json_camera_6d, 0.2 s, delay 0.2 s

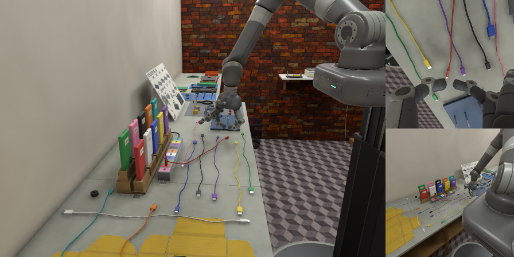R 159 -1 1399, -4 92 38, -85 -23 47, 12, tips 0 -19 158, 30 124 158, 0 17 160, -30 119 162. Base. Camera 1338, -1 -94 -34
{"arm": {"position": [0.159, -0.001, 1.399], "rotation": [-0.527, 0.302, -0.794, -0.849, -0.233, 0.474], "gripper": 0.012, "thumb": [0.000, -0.019, 0.158], "index": [0.030, 0.124, 0.158], "middle": [0.000, 0.017, 0.160], "ring": [-0.030, 0.119, 0.162]}, "base": [0.000, 0.000, 0.000]}

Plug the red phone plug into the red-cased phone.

{"arm": {"position": [0.150, 0.033, 1.397], "rotation": [-0.577, 0.290, -0.764, -0.816, -0.250, 0.522], "gripper": 0.013, "thumb": [0.000, -0.019, 0.158], "index": [0.030, 0.125, 0.157], "middle": [0.000, 0.017, 0.160], "ring": [-0.030, 0.124, 0.158]}, "base": [0.000, 0.000, 0.000]}
